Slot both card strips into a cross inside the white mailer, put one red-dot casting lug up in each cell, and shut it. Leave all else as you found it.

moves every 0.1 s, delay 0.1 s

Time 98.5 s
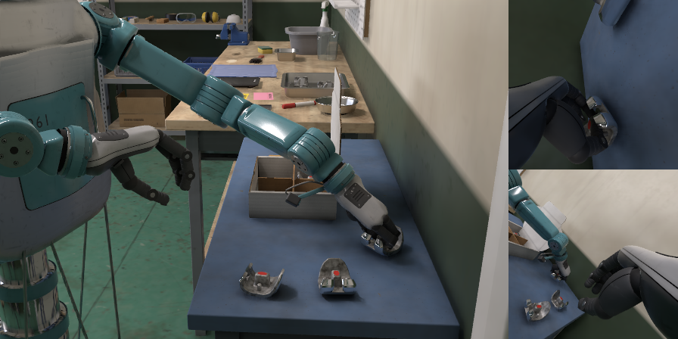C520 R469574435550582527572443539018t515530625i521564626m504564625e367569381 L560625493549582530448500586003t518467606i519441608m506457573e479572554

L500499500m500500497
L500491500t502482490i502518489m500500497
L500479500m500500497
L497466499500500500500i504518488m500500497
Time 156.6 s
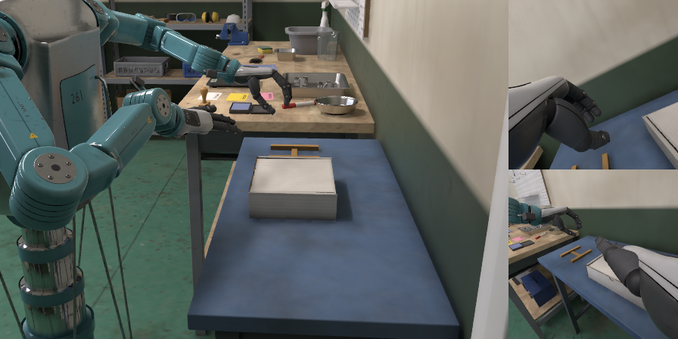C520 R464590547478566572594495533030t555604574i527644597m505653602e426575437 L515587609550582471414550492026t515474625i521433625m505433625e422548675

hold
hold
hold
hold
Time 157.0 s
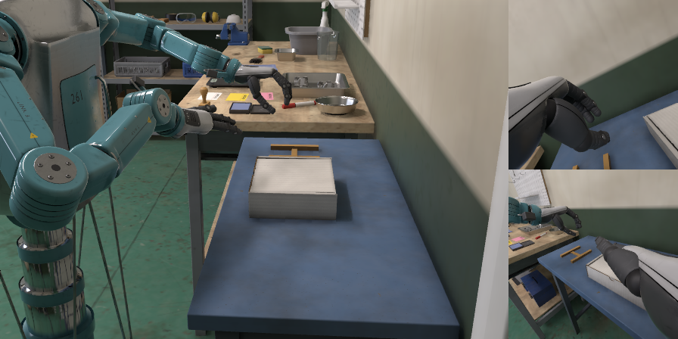C520 R464590547478566572594495533030t555604574i527644597m505653602e426575437 L515587609550582471414550492026t515474625i521433625m505433625e422548675

hold
hold
hold
hold
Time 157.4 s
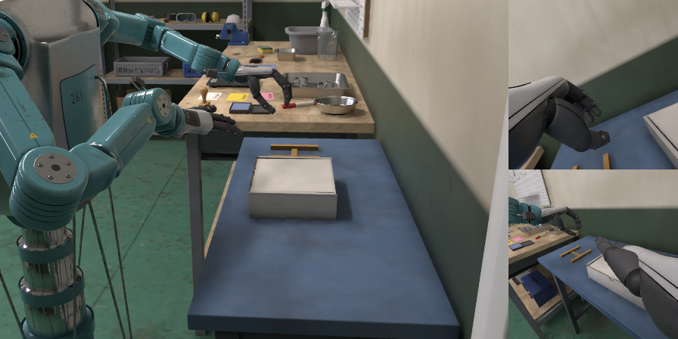C520 R464590547478566572594495533030t555604574i527644597m505653602e426575437 L515587609550582471414550492026t515474625i521433625m505433625e422548675

done
